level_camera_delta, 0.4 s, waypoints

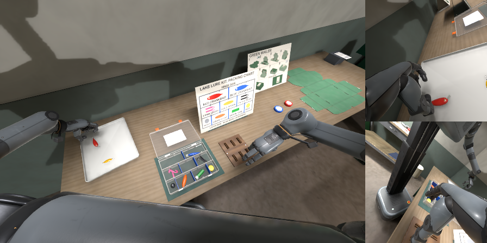R 332 573 220, -5 100 -5, -91 -7 -41, 96, tips 17 -13 122, 29 105 124, 6 107 125, -13 40 66. L -511 634 367, 2 100 -5, -50 -3 -87, 20, tips 17 -21 108, 26 -72 109, 6 -44 75, -13 -40 66. Base. Head 6 54. Camera 728, 0 81 58, 100 0 0

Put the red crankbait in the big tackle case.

R500500500t500500500i501502499m500500500r500500500 L458517506506506501501t500500501i500500500m500500500r500500500 B500500500
